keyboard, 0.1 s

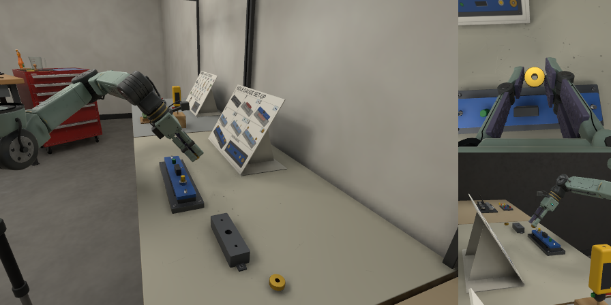R -105 289 726, 58 79 18, 30 0 -95, 29. Camera 1206, 1 37 93, 100 -2 0

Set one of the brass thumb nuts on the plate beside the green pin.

> a15 f1 w18 q2 x29
